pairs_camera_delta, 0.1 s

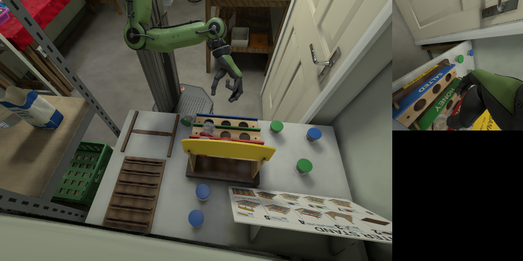R 100 -132 711, -33 91 24, 94 30 15, 56, tips 15 11 124, 23 82 126, 6 83 126, -10 40 66. Base. Camera 741, -6 -52 -85

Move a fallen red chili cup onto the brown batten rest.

position x=+5 y=+44 z=-32 rotation rx=-2.7 ry=+5.4 rz=+1.6 grip=-1 thumb thumb_x=+1 thumb_y=+0 thumb_z=+0 middle middle_x=+0 middle_y=-1 middle_z=+0 ring ring_x=+0 ring_y=+0 ring_z=+0 | base forward=+0 left=+0 turn_left=+0.0
